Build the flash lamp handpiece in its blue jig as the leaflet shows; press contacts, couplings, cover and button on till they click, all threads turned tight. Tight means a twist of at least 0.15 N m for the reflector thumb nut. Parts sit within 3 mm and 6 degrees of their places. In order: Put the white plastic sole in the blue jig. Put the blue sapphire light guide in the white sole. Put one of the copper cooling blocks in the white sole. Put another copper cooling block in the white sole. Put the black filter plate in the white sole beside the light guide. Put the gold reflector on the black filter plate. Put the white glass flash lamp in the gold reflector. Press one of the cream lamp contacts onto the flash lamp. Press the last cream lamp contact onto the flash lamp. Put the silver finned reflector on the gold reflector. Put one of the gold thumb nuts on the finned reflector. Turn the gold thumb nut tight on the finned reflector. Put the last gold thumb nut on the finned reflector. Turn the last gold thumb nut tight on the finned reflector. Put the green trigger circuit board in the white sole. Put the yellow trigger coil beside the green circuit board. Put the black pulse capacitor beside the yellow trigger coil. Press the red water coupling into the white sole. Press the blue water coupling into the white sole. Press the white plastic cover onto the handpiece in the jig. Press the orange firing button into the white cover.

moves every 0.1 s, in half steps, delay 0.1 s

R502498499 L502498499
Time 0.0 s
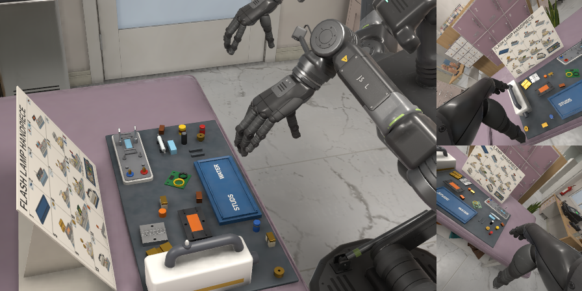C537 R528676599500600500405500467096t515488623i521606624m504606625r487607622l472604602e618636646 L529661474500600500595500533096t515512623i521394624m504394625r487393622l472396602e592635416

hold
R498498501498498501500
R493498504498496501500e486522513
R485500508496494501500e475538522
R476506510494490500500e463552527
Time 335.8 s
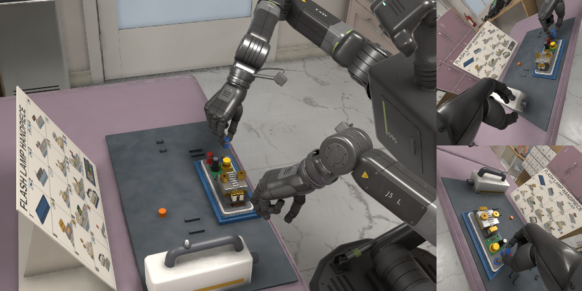C537 R510711540500600499435500424002t515535624i516560625m507544564r490541557l478541552e550656633 L535692453500600499593499464025t515473624i524433625m506433625r490460566l478461559e615659393

R500532508e498510499
Rr500501499l500500499e498504499
hold
R502498501
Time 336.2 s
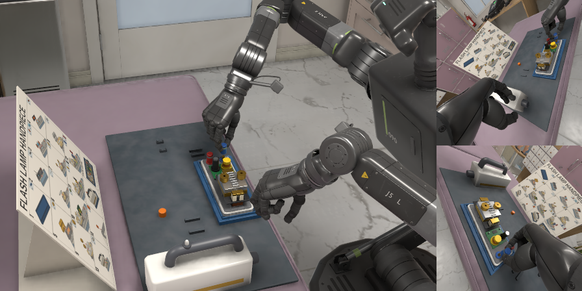C537 R510715541500600500435500424003t515535624i516560625m507545563r490542556l478541551e550658634 L535692453500600499593500464025t515473624i524433625m506433625r490460566l478461559e615659393

hold
hold
hold
R503496497
hold
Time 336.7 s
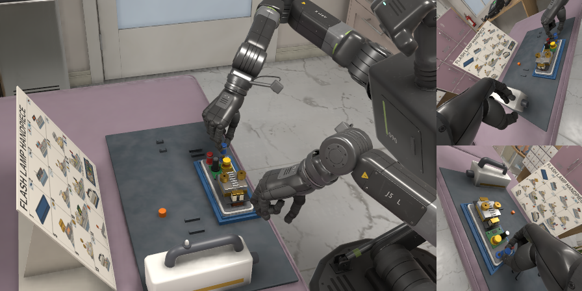C537 R510716541500600500435500424003t515535624i516560625m507545563r490542556l478541551e550658634 L535692453500600499593499464025t515473624i524433625m506433625r490460566l478461559e615659393

hold
hold
hold
R501500502498500501500
R503502503493500502500
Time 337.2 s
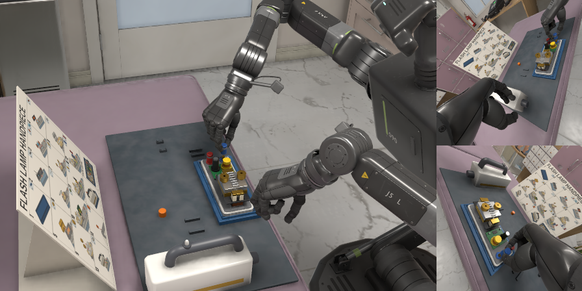C537 R510716540500600499435499424003t515535624i516560625m507545563r490542556l478541551e550658634 L535692453500600499593499464025t515473624i524433625m506433625r490460566l478461559e615659393

R503506503
R504506501
R502508501
R502508501
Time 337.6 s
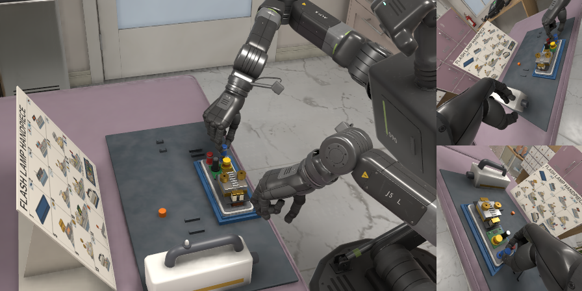C537 R510717541499600497435497424003t515535624i516560625m507545563r490542556l478541551e551659635 L535692453500600499593499464025t515473624i524433625m506433625r490460566l478461559e615659393

R502510501
R502508501
hold
hold
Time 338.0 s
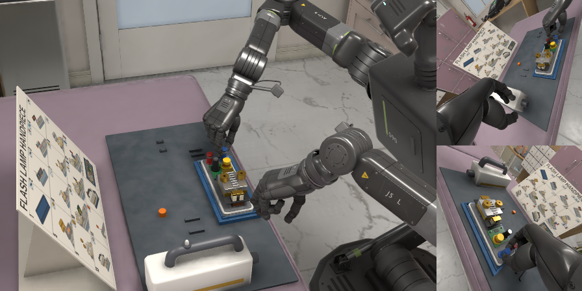C537 R510719541499600497435497424003t515535624i516560625m507545563r490542556l478541551e551660635 L535692453500600499593499464025t515473624i524433625m506433625r490460566l478461559e615659393

R502500501
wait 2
R502506501
R502514501
R502518501
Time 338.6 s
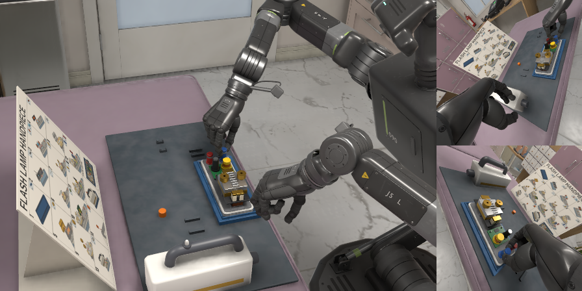C537 R510720541499600497435497424002t515535624i516560625m507545563r490542556l478541551e551660635 L535692453500600499593499464025t515473624i524433625m506433625r490460566l478461559e615659393

R502520501500500500500
R502520501t503516495r500501500
R501522502
hold
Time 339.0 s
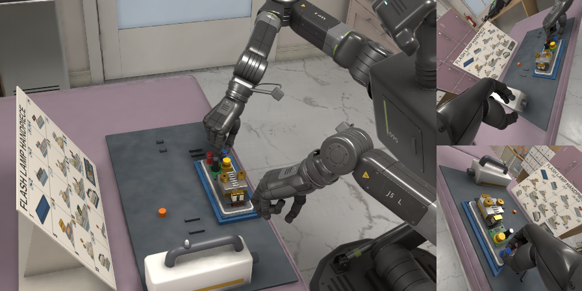C537 R510721540498600496435496424002t515535624i516560625m507545563r490543556l478541551e551661635 L535692453500600499593500464025t515473624i524433625m506433625r490460566l478461559e615659393

R504510501
R504502501
R504494501
R504494501
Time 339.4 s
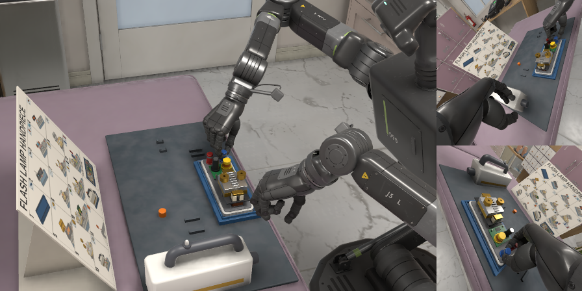C537 R510721541499600497435497424003t515534624i516559625m507545563r490543556l478541551e551661635 L535692453501600499593499464025t515473624i524433625m506433625r490460566l478461559e615660393

hold
hold
R502496501
hold
Rt501516495i503483494 Lt500501500i500498500
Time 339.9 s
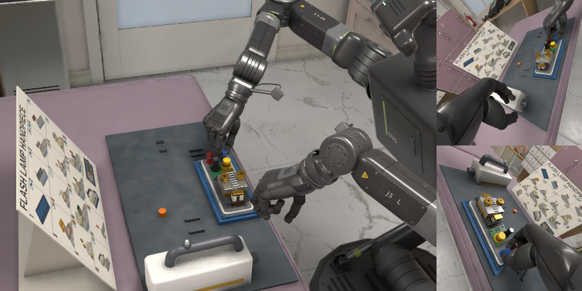C537 R510721541499600497435497424003t515535624i516560625m507545563r490543556l478541551e551661635 L535692453500600499593499464025t515473624i524433625m506433625r490460566l478461559e615659393

Lt499509501i500489502m500494501r500501505l501501501
Lt499523502i499475502m499481503r499499525l502503513
Lt500533500i497470500m499471502r497474550l499491538
Lt501530497i497473497m498469499r497446549l495458547
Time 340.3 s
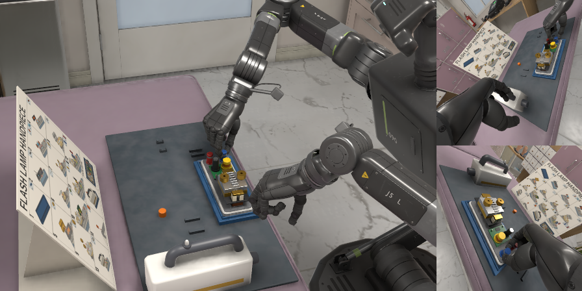C537 R510721541499600497435497424003t515535624i516560625m507545563r490543556l478541551e551661635 L535692453500600499593499464066t514494627i523410628m506416628r489459593l480464575e615659393

Li498484496m498478497r498436529l492433528
Lr500463508l494445506
Lr501483499l498472493
Lm500499500r500492498l500492496
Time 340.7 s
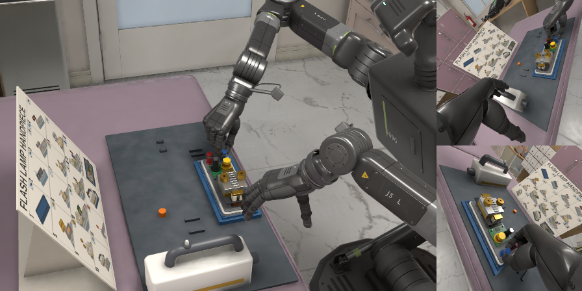C537 R510721541499600497435497424003t515535624i516560625m507545563r490543556l478541551e551661635 L535692453500600499593499464096t515512623i521394624m504394625r488400623l472399604e615659393

Ll500497498
Rt501511496i502488496 L494500498500506500500t500491501i500509501m500504500r500502499l500502501
Rt500503499i500497499 L472502496500524500500t500486501i500515501m500510500r500511500l500507504
Rt500499500i500501500 L444506493500544500500t500484501i500515501m500512500r500513500l500510505
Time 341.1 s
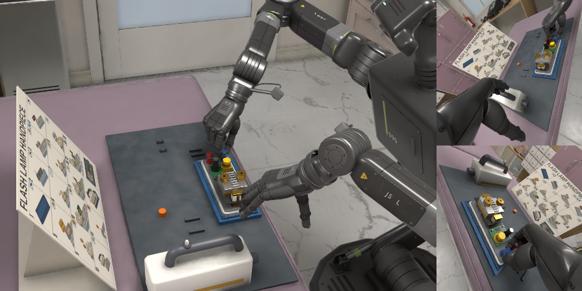C537 R510721541499600497435497424003t515534624i516560626m507545563r490543556l478541551e551661635 L533692453500600499591499458089t515504624i521403625m504398625r488399621l472401605e613660393

Rt500499500i500501500 L422510489500564500500t500487500i500513500m500512500r500512500l500511504
Rt500498500i500502500 L409510485500576500500t500486500i500514500m500512500r500512500l500510503
R500496500t500498500i500502500 L407510484499576502500t500493500i500512500m500512500r500512500l500508501
R502486501t500495500i499504500m500500502r500499502l500499501 L411510486499574502500t500493500i500505500m500512500r500511500l500506500
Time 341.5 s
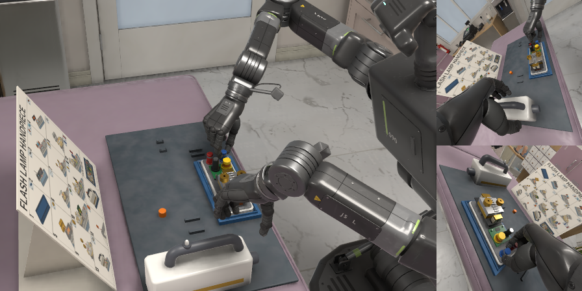C537 R510721541499600497435497424007t515532624i516563626m507545563r490543556l478541551e551661635 L515694450501600499561499421056t515488624i521420625m504414625r488415621l472414609e596665401

R502458501m500501504r500500504l501498505 L420510488499566502500t500496500i500503500m500505500r500505500l500504500
R501428504m500499504r500499504l500499504 L432512489499556502500m500505500r500504500l500504500
R493404519500498500500m499498507r500498506 L453518491501540502500t500499500i500502500m500501500l500503500
R483396539502494501500m499499506r500498505l501499504e523482513 L472522494499526502500t500490499i500507500m500504500
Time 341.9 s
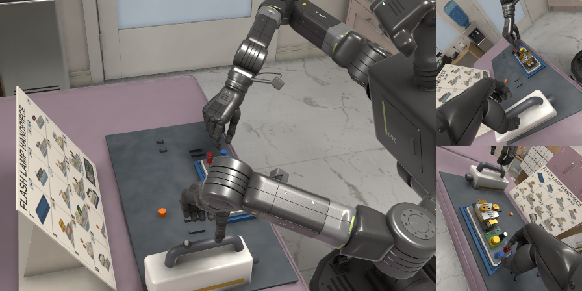C537 R509709542499600497435497424012t515528624i515567626m507544568r490542561l478540555e553659637 L501697448500600500526500403048t515485624i521423625m504421625r488422621l472419609e578667417

R471398560502490499500m500501504r500499504l501499504e530490521 L488514497t500497500i500502500m500501500
R465410575502488499500m500500502l501499504e528500520 Lt500487498i500506499m500505499
R456434590502488499500m500500502r500500502e524512519 Lt500504500i500496500m500501500e497494503
R452454597502486499500e519514516 L503498497500500500500m500499500
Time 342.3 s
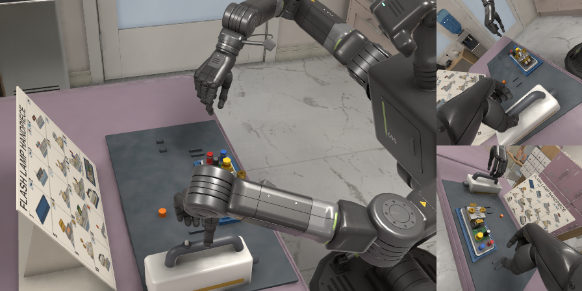C537 R502691557499600498441498420012t515528624i515567626m506544573r490541565l479539559e559659641 L499699448500600499520499402034t515476623i521428625m504425625r488422621l472420609e576667420

R456484592504486499500m500500502e513514512 Lm500498501
R462504579504488499500 L502502499m500499500
R469512560504492501500
R480512542502494501500
